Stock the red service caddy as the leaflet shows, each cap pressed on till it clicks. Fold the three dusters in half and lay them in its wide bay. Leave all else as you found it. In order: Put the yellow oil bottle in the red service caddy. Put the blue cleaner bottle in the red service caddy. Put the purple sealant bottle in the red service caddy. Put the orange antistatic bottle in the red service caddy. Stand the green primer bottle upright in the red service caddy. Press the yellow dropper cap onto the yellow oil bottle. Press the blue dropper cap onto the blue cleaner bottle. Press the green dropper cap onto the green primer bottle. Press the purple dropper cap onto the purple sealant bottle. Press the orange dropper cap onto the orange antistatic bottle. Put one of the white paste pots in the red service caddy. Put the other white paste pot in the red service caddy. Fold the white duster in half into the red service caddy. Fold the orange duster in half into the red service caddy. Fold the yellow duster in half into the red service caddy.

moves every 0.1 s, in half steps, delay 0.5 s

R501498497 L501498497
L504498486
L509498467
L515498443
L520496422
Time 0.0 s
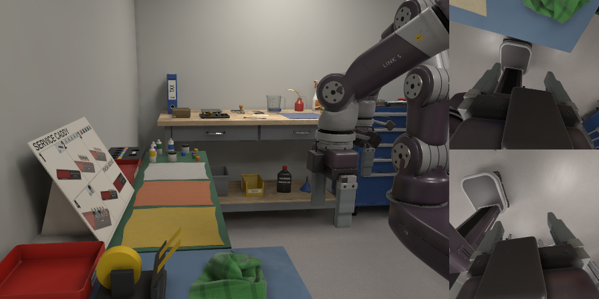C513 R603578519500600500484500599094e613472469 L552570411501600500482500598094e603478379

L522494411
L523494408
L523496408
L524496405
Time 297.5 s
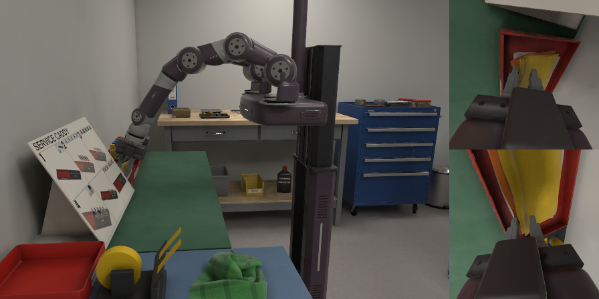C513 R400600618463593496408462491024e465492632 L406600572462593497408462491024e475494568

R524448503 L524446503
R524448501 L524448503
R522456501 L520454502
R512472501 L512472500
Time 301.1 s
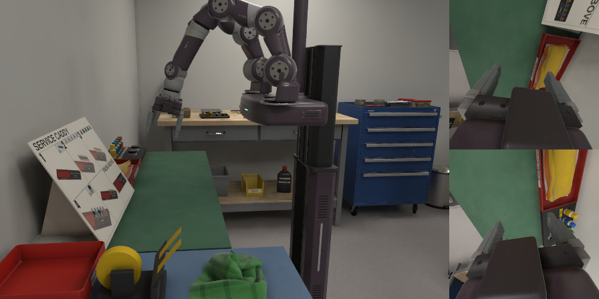C513 R438562622476597496403476490094e489448636 L444562576476597496403476490094e500451569

hold
hold
hold
hold
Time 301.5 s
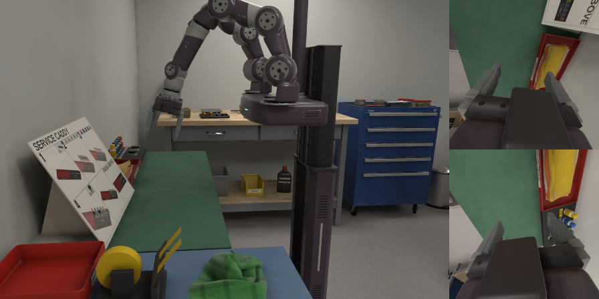C513 R438562622476597496403476490094e489448636 L444562576476597496403476490094e500451569

done
